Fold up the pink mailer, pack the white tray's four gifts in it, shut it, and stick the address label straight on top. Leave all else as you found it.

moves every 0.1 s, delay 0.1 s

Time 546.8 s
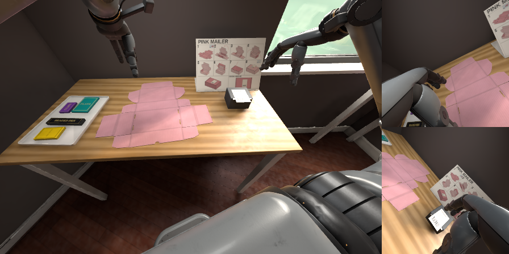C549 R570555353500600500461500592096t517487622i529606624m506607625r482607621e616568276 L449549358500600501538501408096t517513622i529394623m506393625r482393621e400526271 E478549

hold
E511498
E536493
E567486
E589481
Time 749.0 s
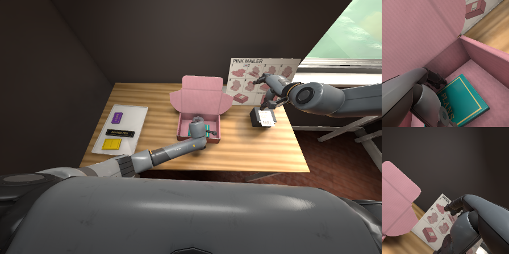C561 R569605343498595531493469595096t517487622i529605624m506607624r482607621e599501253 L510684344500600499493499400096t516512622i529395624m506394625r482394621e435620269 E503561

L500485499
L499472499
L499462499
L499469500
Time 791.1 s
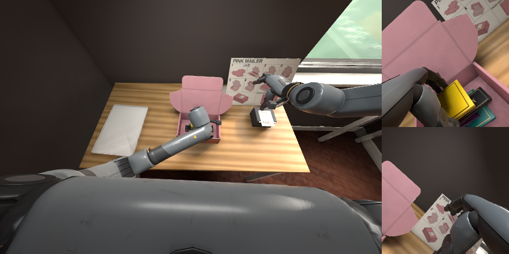C561 R569605343498595531493469595096t517487622i529605624m506607624r482607621e599501253 L511659343501600498492498400065t517493624i527412625m506412625r484412621e435620267 E503561

hold
hold
L500500500500500501500
hold
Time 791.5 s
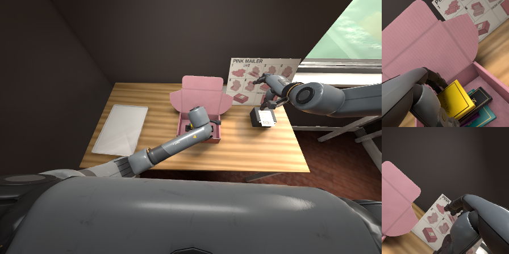C561 R569605343498595531493469595096t517487622i529605624m506607624r482607621e600501253 L511659344501600498492498400065t517493624i527412625m506412625r484412621e435620267 E503561

hold
hold
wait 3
L500519500
L500537500
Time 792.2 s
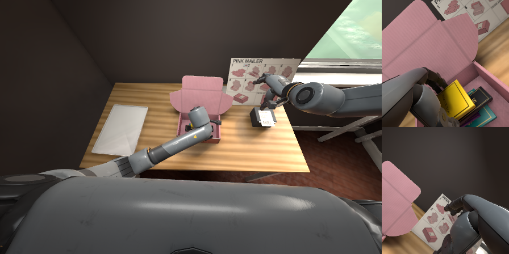C561 R569605343498595531493469595096t517487622i529605624m506607624r482607621e599501253 L511659344500600498492498400065t517493624i527412625m506412625r484412621e435620268 E503561

L500539500
L500528500e497499503
L500516499e495498505
hold
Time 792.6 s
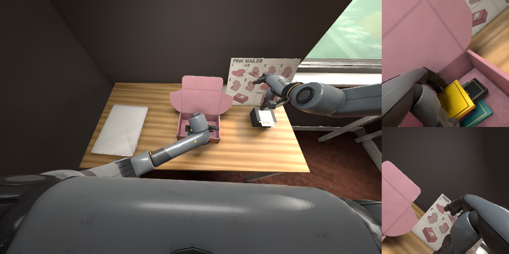C561 R569605343498595531493469595096t517487622i529605624m506607624r482607621e599501253 L511673344500600498492498400065t517493624i527412625m506412625r484412621e435621267 E503561

hold
hold
hold
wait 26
R479487510e491494505 Lt501484499i500509500m500504499r500503500
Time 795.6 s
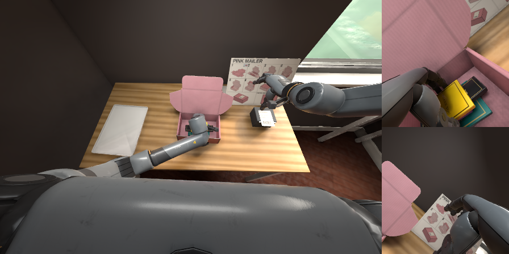C561 R569605343498595531493469595096t517487622i529605624m506607624r482607621e599501253 L511674344500600498492498400065t517493624i527412625m506412625r484412621e435620268 E503561

R460473519e486491508 Lt500496500i500503500m500501500r500501500
R455463523e488492504 Lt500501500i500499500m500499500r500499500
R462458523e494495498 L499500500t500501500i500499500m500498500r500498500
R477452523501500500500e496494492 L500492500t500501500i500498500m500498500r500498500
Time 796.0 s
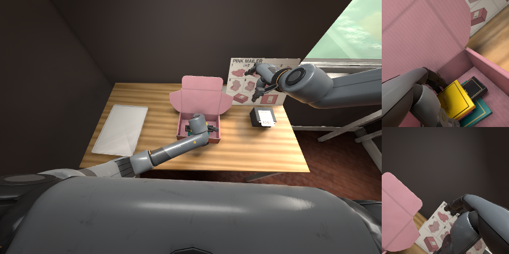C561 R556595349498595530493470595096t517487622i529605624m506607624r482607621e595498255 L511674344500600498492498400067t517495624i527411625m506411624r484412621e435620268 E503561

R495449522e499494487 L501480500t500502500i500498500m500497500r500497500
R518454519e506498482 L501467500t500507500i501494500m500494500r499494500
R537464515e512503481 L500461500
R551479512e521512482 L500470500r500496500
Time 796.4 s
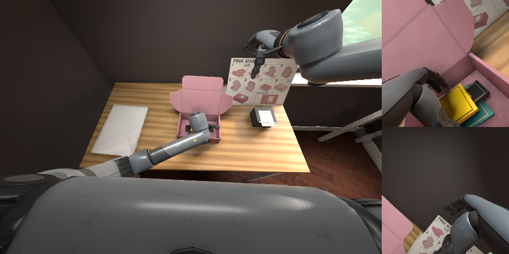C561 R554575358498595530493470595096t517487622i529605624m506607624r482607621e594496250 L511667344500600498492498400074t517498624i528408625m506407624r483408621e434620268 E503561

R554493509e525518486 L499481502500500500500
R536500505e517514492 L491473511503501500500
Re507505497 L482456521505501500500
R499500500 L473449525506501499500
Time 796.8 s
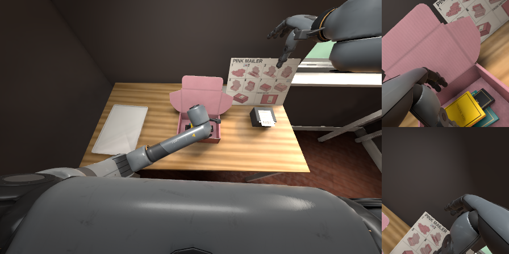C561 R572570363497595531493469595096t517487622i529605624m506607624r482607621e602501244 L509654346500600500492500400082t517503624i528404625m506404624r483404621e432619270 E503561

L467450526505502499500
L465451526505502499500
L465453525505501500500
L463456523505501500500e478487511
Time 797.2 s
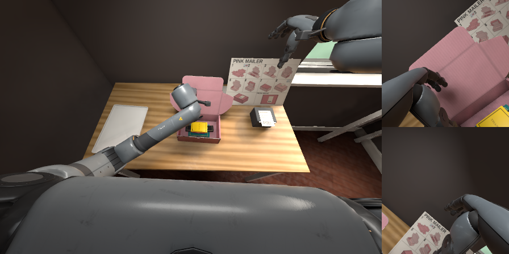C561 R573570362498595531493469595096t517487622i529605624m506607624r482607621e603501244 L499635355502600507490507401082t517503624i528404625m506404624r483404621e426615275 E503561

L460456523505501500500
L457457521504501499500
L455456519504501499500
L454457515505501500500
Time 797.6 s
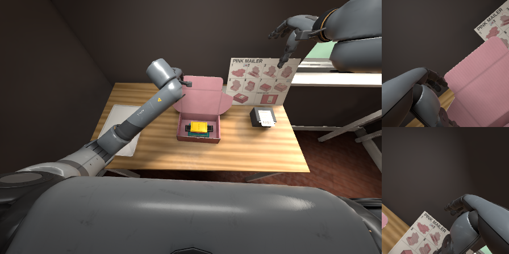C561 R573570362498595531493469595096t517487622i529605624m506607624r482607621e602501244 L479614367503599515488515402082t517503624i528404625m506404624r483404621e416610279 E503561

L454457512505500500500
L454457509504500500500
L453457505504501500500
L452457501505501499500
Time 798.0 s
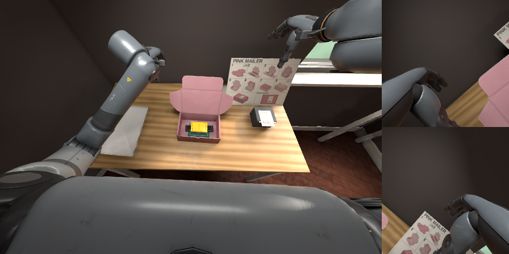C561 R573570362498595531493469595096t517487622i529605624m506607624r482607621e603501244 L460595372503598521487522403082t517503624i528404625m506404624r483404621e407604280 E503561

L451458496505501499500
L452458490504501500500
L456460487504501500500
L473475491
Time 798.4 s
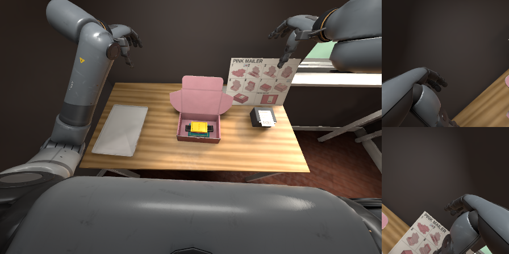C561 R573570362498595531493469595096t517487622i529605624m506607624r482607621e603501244 L439576371505596528485529405082t517503624i528404625m506404624r483404621e399599278 E503561

hold
hold
hold
R501500500
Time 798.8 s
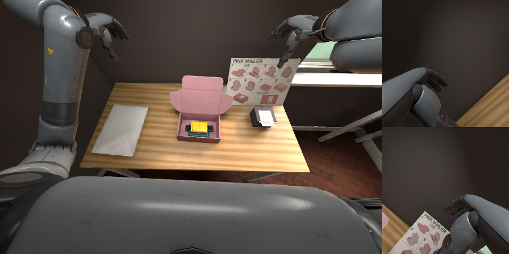C561 R573570363498595531493469595096t517487622i529605624m506607624r482607621e603501244 L432570369505595530485531406082t517503624i528404625m506404624r483404621e396597277 E503561

hold
L499499499
L500499499
hold
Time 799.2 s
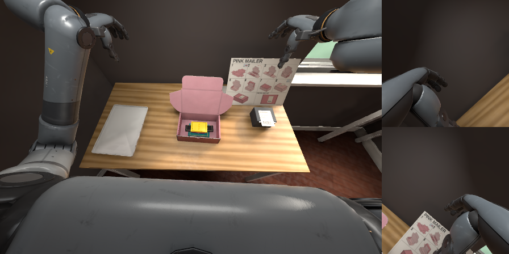C561 R573570362498595531493469595096t517487622i529605624m506607624r482607621e603501244 L432570369505595530485530406082t517503624i528404625m506404624r483404621e396597277 E503561

hold
hold
hold
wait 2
B499500501
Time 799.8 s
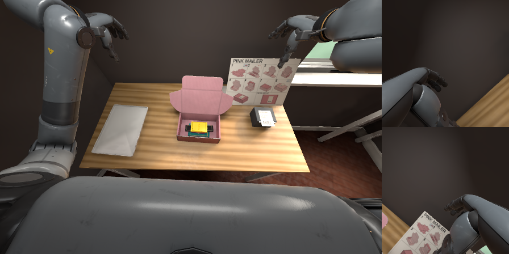C561 R573570362498595531493469595096t517487622i529605624m506607624r482607621e603501244 L432570369505595530485530406082t517503624i528404625m506404624r483404621e396597277 E503561

B491500509
B476500523
R498498496 L498499495 B460499538
R496495491 L496496490 B451498548
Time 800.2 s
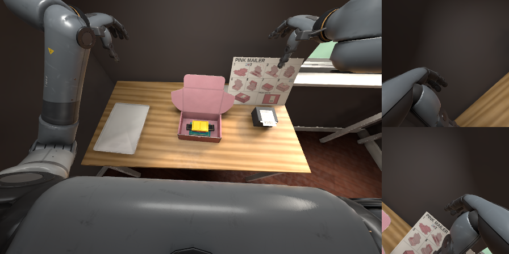C562 R573571362498595530494470595096t517487622i529605624m506607624r482607621e602501241 L432571368505596529485530406082t517503624i528404625m506404624r483404621e395597274 E503561

B449498550
R498496495 B454498543
B465499531
R506505508 B482500515
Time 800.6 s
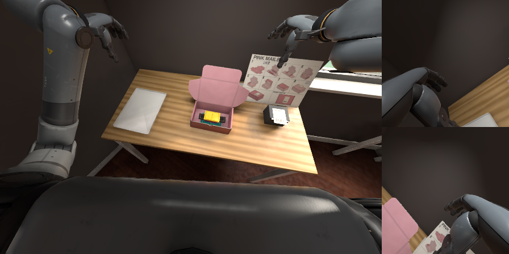C561 R573569363499595531493469595096t517487622i529605624m506607624r482607621e604501247 L432569369505595531485531406082t517503624i528404625m506404624r483404621e397597279 E503561

R506506509 L506504510 B496500495
B501500476
R501502503 B501500459
L501499498 B500500446
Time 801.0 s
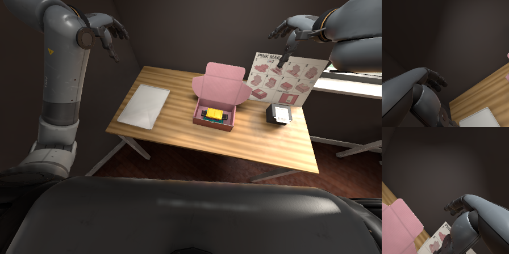C561 R573570363498595531493469595096t517487622i529605624m506607624r482607621e603501243 L432570369505595530485531406082t517503624i528404625m506404624r483404621e397597278 E503561

R502497493 L502496495501500500500 B500500437
L503497497 B500500433
R502501500 B500500437
B500500447
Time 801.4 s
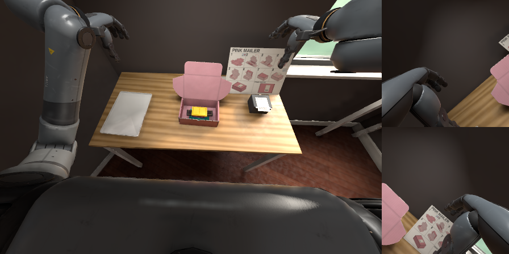C561 R573570362498595531493469595096t517487622i529605624m506607624r482607621e603501245 L433570369505595531485531406082t517503624i528404625m506404624r483404621e396597278 E503561

R498500502 B500500463
L497500498 B500500481
R497498499 L496500497
R497499500
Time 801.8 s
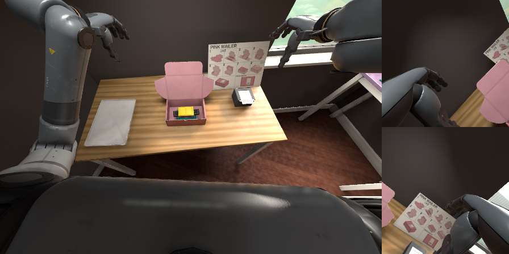C561 R573570362498595531493469595096t517487622i529605624m506607624r482607621e602501243 L433570369505595530485531406082t517503624i528404625m506404624r483404621e396597276 E503561

R498500501
L500500501
hold
hold
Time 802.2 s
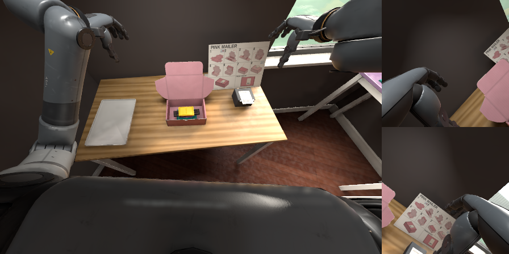C561 R573570362498595531493469595096t517487622i529605624m506607624r482607621e603501244 L432570369505595530485531406082t517503624i528404625m506404624r483404621e396597276 E503561

hold
hold
hold
hold
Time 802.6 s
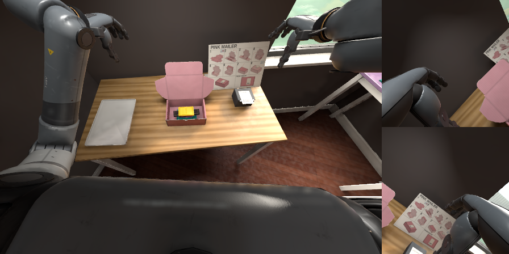C561 R573570362498595531493469595096t517487622i529605624m506607624r482607621e603501244 L432570369505595530485531406082t517503624i528404625m506404624r483404621e396597277 E503561

hold
R500501500 L500501500
R500505499e500505500 L500505499e500505500
R500511499e499512500 L500511499e500512500
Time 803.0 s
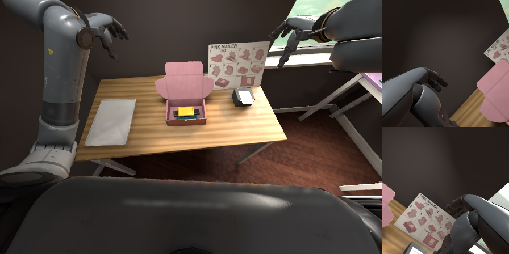C561 R573570362498595531493469595096t517487622i529605624m506607624r482607621e603501244 L432570369505595530485531406082t517503624i528404625m506404624r483404621e396597276 E503561

R500518500e500518500 L500518500e500518501
R500523501e503523501 L500523501e500522499
R500527501e505527502 L500527501e500524497
R500526500e504526501 L500525500e500523498
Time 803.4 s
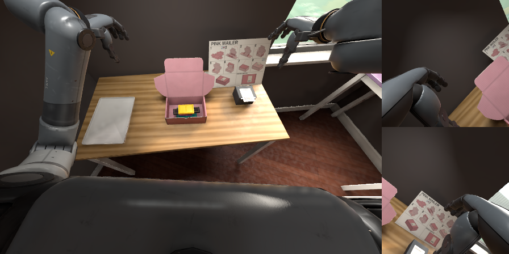C561 R573571362498595531493469595096t517487622i529605624m506607624r482607621e604502244 L432571369505595530485531406082t517503624i528404625m506404624r483404621e396598276 E503561

R500522499e501522500 L500522499e500522499
R500520499e500520500 L500520499e500521500
R500520500e500520500 L500520500e500521500
R500520500e500520500 L500520500e500520500
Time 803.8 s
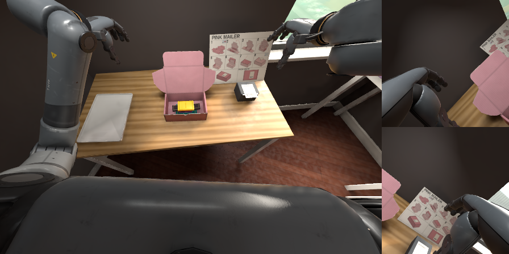C561 R573572362498595531493469595096t517487622i529605624m506607624r482607621e604503245 L432572369505595531485531406082t517503624i528404625m506404624r483404621e396598275 E503561

R500519500e499519500 L500520500e500520500
R500519500e499519500 L500519500e500520501
R500520500e500520500 L500520500e500520501
R500519500e499520500 L500520500e500520501
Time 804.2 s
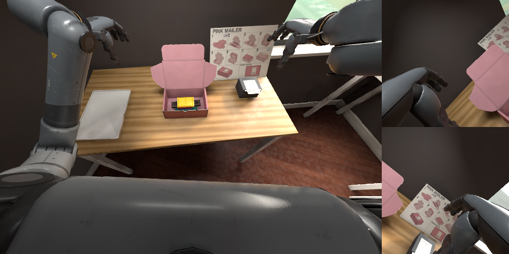C561 R573572362498595531493469595096t517487622i529605624m506607624r482607621e604504244 L432572369505595530485531406082t517503624i528404625m506404624r483404621e396599275 E503561

R500519500e498519499 L500519500e499520501
R500515500e494515498 L500514500e499518504
R500509500e495509498 L500509500e500512503
hold
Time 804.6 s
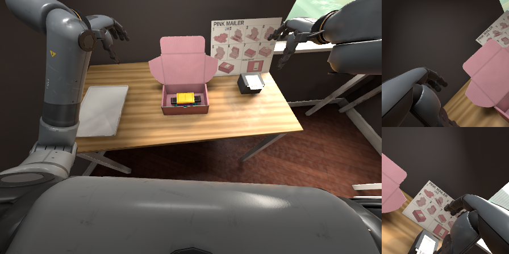C561 R573571362498595531493469595096t517487622i529605624m506607624r482607621e603502244 L432571369505595530485531406082t517503624i528404625m506404624r483404621e396598276 E503561

hold
L500500499
hold
hold
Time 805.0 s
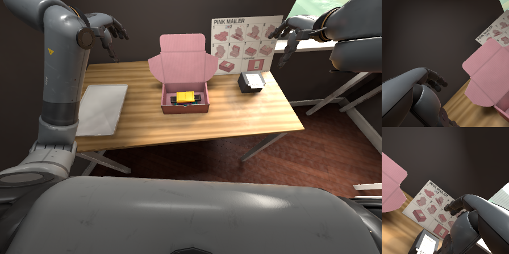C561 R573570363498595531493469595096t517487622i529605624m506607624r482607621e603501244 L432570369505595531485531406082t517503624i528404625m506404624r483404621e396597277 E503561

hold
E500498
E503482
E508456
E512431
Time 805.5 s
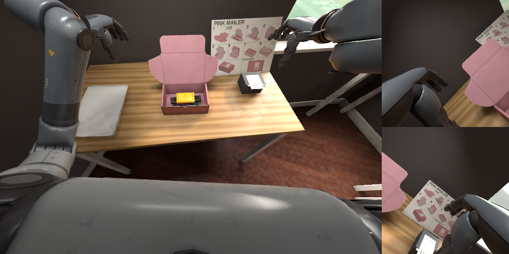C560 R573570362498595531494469595096t517487622i529605624m506607624r482607621e603501244 L433570369505595530485531406082t517503624i528404625m506404624r483404621e396598276 E503560

E513424
E511440
hold
hold
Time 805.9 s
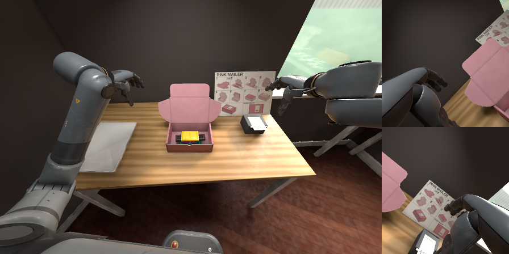C544 R580576355500595531499469595096t517487622i529605624m506607624r482607621e603507235 L440576369507595530480531407082t517503624i528404625m506404624r483404621e398603279 E506544

hold
hold
hold
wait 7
L520500517498498500500t500498500i500502500m500503500r500502500
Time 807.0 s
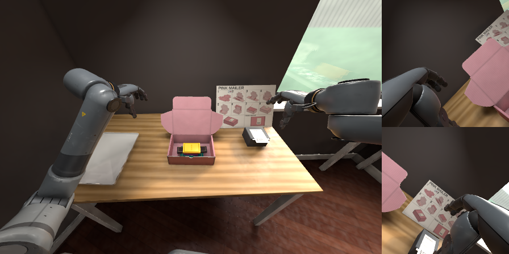C541 R581577354500595531500469595096t517487622i529605624m506607624r482607621e603508234 L441577369507595530479531407082t517503624i528404625m506404624r483404621e399604280 E506541

L540501535496496500500t500492500i499508500m500508500r501507500
R501501501 L549501543496495501500t500488500i499512500m500512500r501512500
L550502543496494501500t500488500i499512500m500512500r501512500
L550501541497494501500t500489500i499512500m500512500r501512500
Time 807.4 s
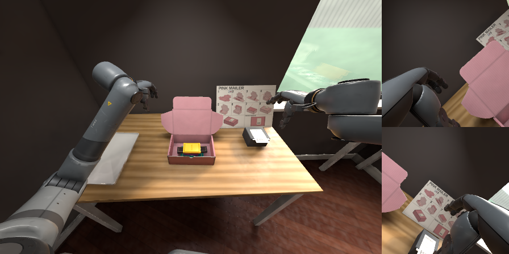C541 R581577354500595531500469595096t517487622i529605624m506607624r482607621e603508234 L455577381505597526484526405067t517495624i527412625m506412624r484411621e407598293 E506541

L549500541497495501500t500489500i499511500m500512500r501512500
L549500541497495501500t500491500i500505500m500505500r500505500
L549501542497495500500t500498500i500504500m500504500r500504500
L550502542497495500500t500498500r500502500
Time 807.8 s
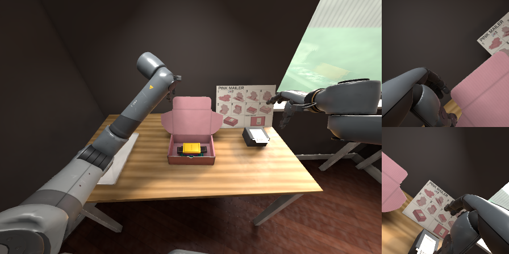C541 R581577354500595531500469595096t517487622i529605624m506607624r482607621e603508234 L475578399502598520491520402040t517482624i526425625m506426624r485425621e425588308 E506541

L546501539497495501500i500503500m500501500
L529499524499496501500t501491499i500506499m500503500
Lt500498500i500501500m500501500
Li500498500
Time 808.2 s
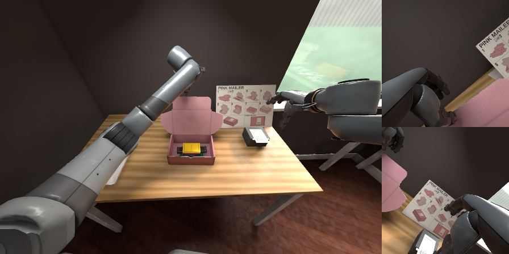C541 R581577354500595531500469595096t517487622i529605624m506607624r482607621e603508234 L492578413500599514498514401034t517479624i526429625m506428624r485427621e444574315 E506541

Lm500499500
hold
hold
L502500501
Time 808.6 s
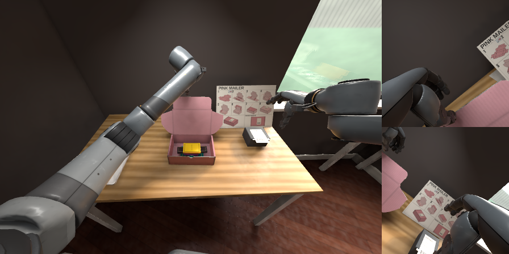C541 R581577354500595531500469595096t517487622i529605624m506607624r482607621e604508234 L493578414500599515498515401034t517478624i526427625m506428624r485427621e445574316 E506541

L502500501
hold
hold
hold
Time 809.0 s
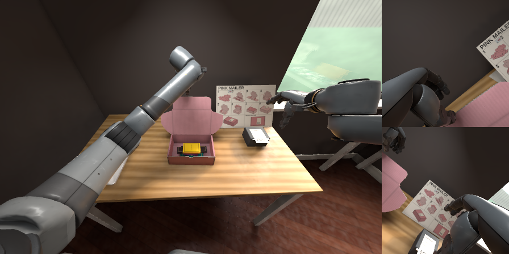C541 R581577354500595531500469595096t517487622i529605624m506607624r482607621e603508234 L493578414500599515498515401035t517479624i526427625m506428625r485427621e445574316 E506541

hold
hold
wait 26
L499513496
L499527492499500500500
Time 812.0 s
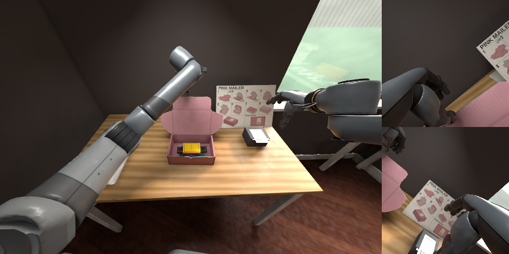C541 R581577354500595531500469595096t517487622i529605624m506607624r482607621e603508234 L493578414500599515498515401035t517479624i526427625m506428625r485427621e445574316 E506541

L498533490498500500500
L498530491
L499519494499501500500
hold
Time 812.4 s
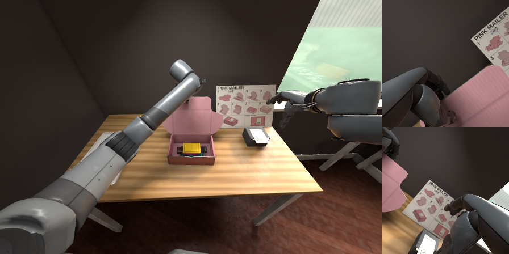C541 R581577354500595531500469595096t517487622i529605624m506607624r482607621e603508234 L493590410500599514498514401035t517479624i526427625m506428625r485427621e442583313 E506541

hold
hold
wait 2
L498500500
hold
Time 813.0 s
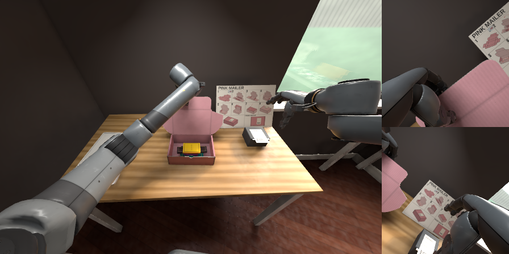C541 R581577354500595531500469595096t517487622i529605624m506607624r482607621e603508234 L492592410500599513497513401035t517479624i526427625m506428625r485427621e441584312 E506541

L499499499
hold
L500500500
hold
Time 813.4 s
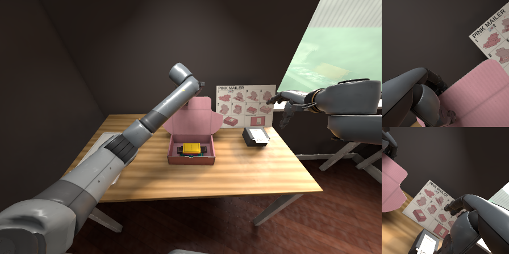C541 R581577354500595531500469595096t517487622i529605624m506607624r482607621e603508234 L492592410500599513497513401035t517479624i526427625m506428625r485427621e441584312 E506541

hold
Lt500494500i500505500m500505500r500505500
hold
Lt500495500i500505500m500505500r500505500
Lt500496500i500505500m500505500r500505500
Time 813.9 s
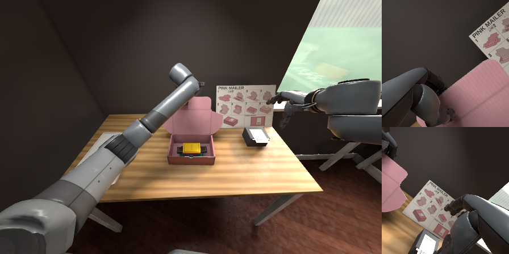C541 R581577354500595531500469595096t517487622i529605624m506607624r482607621e603508234 L492592410500599513497513401025t517474624i525432625m506432625r485431621e441584312 E506541

Lt500496500i500505500m500505500r500505500
Lt500496500i500505500m500505500r500506500
Lt500495500i500505500m500505500r500506500
Lt500495500i500505500m500505500r501506500
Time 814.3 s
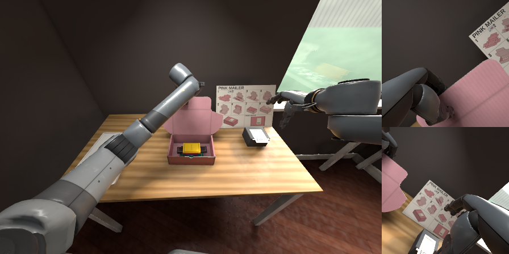C541 R581577354500595531500469595096t517487622i529605624m506607624r482607621e603508234 L492592410500599513497513401016t517470624i525437625m506437625r486437621e441584312 E506541

Lt500495500i499505500m500505500r501506500
Lt500495500i499505500m500505500r501506500
Lt500495500i499506500m500505500r501506500
Lt500500499m500505500r500501499
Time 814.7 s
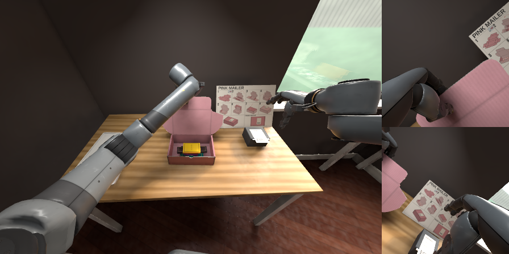C541 R581577354500595531500469595096t517487622i529605624m506607624r482607621e603508234 L492592410500599513497513401004t517464624i524443625m506444625r487444622e441584312 E506541

Lt501491497i500505498m500501499r500503499
Lt502481493i499508496m500502498r500504498
Lt503474490i499511495m500504497
Li499510496
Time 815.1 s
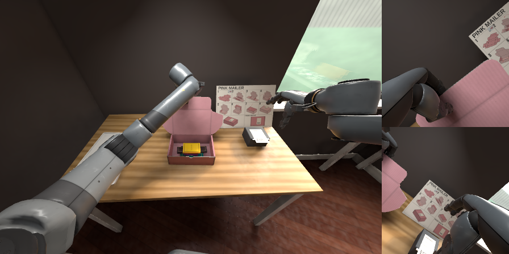C541 R581577354500595531500469595096t517487622i529605624m506607624r482607621e603508234 L492592410500599513497513401000t517463623i524447624m506446624r487446621e441584312 E506541

Lm500506497
Lr500505498
Li499511495
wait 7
L500499499504499500500
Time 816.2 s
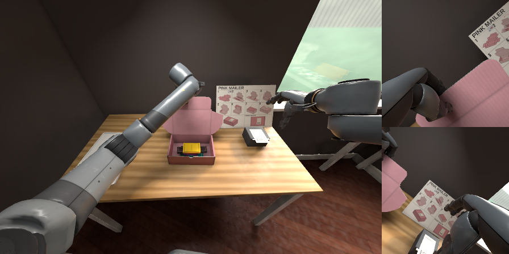C541 R581577354500595531500469595096t517487622i529605624m506607624r482607621e603508234 L492592410500599513497513401000t517462623i524447624m506446624r487445621e441584312 E506541

L499499495511499500500
L499500492517500499500
L499501491519500499500
L499501491519500500500
